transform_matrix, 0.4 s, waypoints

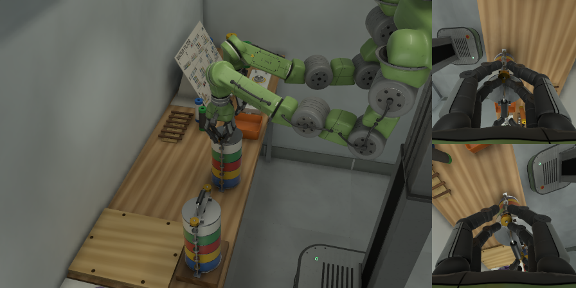R 566 -87 279, 0 0 -100, -94 33 0, 12, tips 19 -14 146, 18 14 146, -18 14 147, -18 -14 147. L 573 84 277, 0 0 -100, 100 -8 0, 6, tips 18 11 147, 18 -11 147, -18 -11 147, -18 11 147. Base. Camera 293 1244 1224, 19 -75 -63, -97 -24 -1
right matrix: -0.328 -0.945 0.000 0.566 -0.945 0.328 -0.001 -0.087 0.001 0.000 -1.000 0.279; gripper: 0.012; thumb: 0.019 -0.014 0.146; index: 0.018 0.014 0.146; middle: -0.018 0.014 0.147; ring: -0.018 -0.014 0.147
left matrix: 0.078 0.997 -0.001 0.573 0.997 -0.078 0.000 0.084 0.000 -0.001 -1.000 0.277; gripper: 0.006; thumb: 0.018 0.011 0.147; index: 0.018 -0.011 0.147; middle: -0.018 -0.011 0.147; ring: -0.018 0.011 0.147
base: 0.000 0.000 0.000

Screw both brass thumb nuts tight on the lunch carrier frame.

right matrix: -0.939 -0.344 0.000 0.571 -0.344 0.939 -0.004 -0.086 0.001 -0.004 -1.000 0.281; gripper: 0.034; thumb: 0.019 -0.025 0.147; index: 0.018 0.025 0.147; middle: -0.018 0.025 0.147; ring: -0.018 -0.025 0.147
left matrix: 0.017 1.000 -0.003 0.571 1.000 -0.017 0.000 0.084 0.000 -0.003 -1.000 0.274; middle: -0.018 -0.012 0.147
